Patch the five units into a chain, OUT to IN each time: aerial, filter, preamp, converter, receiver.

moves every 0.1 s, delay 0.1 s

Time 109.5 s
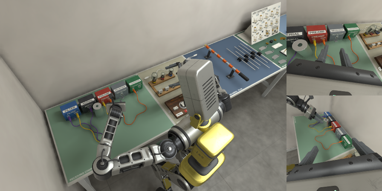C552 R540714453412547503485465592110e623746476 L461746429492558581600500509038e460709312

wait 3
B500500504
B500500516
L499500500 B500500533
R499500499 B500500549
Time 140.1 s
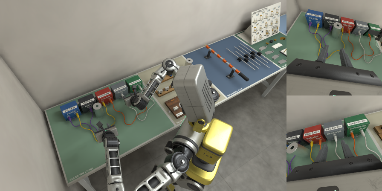C552 R476753445458557570586500551044e541700461 L445746383465558573590500543038e485709274

R508485487e501480491
R505491492
R502496497
hold
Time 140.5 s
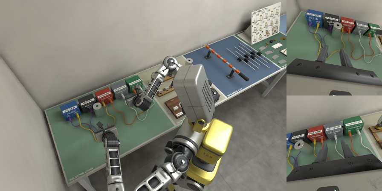C552 R480746439458557571586500551044e541692458 L445747383465558573590500543038e485709274

hold
hold
hold
hold
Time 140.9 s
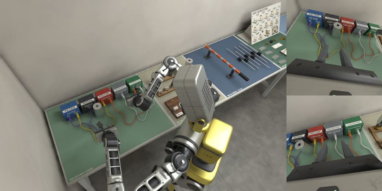C552 R480745439459557571586500551044e541692458 L445746383465558573590500543038e485709274

hold
hold
hold
hold
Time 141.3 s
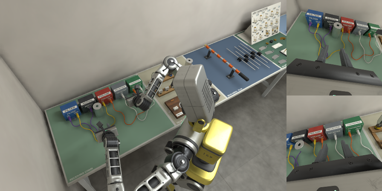C552 R480745439459557571586500551044e541692458 L445746383465558573590500543038e485709274

done
